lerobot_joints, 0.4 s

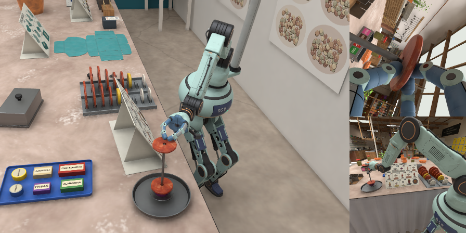R joints 55 40 94 7 -48 4, 407 -663 282, 50 -87 -3, 0 -3 100, 7, tips 0 -16 146, 9 4 144, -8 5 145. Torso joints 237. Base. Camera 1196 -1258 1060, -65 51 -56, 58 81 6
{"j1.pos": 55.0, "j2.pos": 40.1, "j3.pos": 94.2, "j4.pos": 6.9, "j5.pos": -47.7, "j6.pos": 4.1, "grip.pos": 5, "thumb_x.pos": 0.0, "thumb_y.pos": -15.7, "thumb_z.pos": 146.5, "index_x.pos": 8.5, "index_y.pos": 4.3, "index_z.pos": 144.4, "middle_x.pos": -8.0, "middle_y.pos": 4.8, "middle_z.pos": 144.8, "t1.pos": 237.1, "forward.pos": 0.0, "left.pos": 0.0, "turn_left.pos": 0.0}

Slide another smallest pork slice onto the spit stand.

{"j1.pos": 54.9, "j2.pos": 41.2, "j3.pos": 94.1, "j4.pos": 6.9, "j5.pos": -48.8, "j6.pos": 4.1, "grip.pos": 0, "thumb_x.pos": 0.0, "thumb_y.pos": -5.7, "thumb_z.pos": 141.5, "index_x.pos": 8.0, "index_y.pos": -2.0, "index_z.pos": 142.5, "middle_x.pos": -6.4, "middle_y.pos": -1.3, "middle_z.pos": 142.5, "t1.pos": 237.1, "forward.pos": 0.0, "left.pos": 0.0, "turn_left.pos": 0.0}
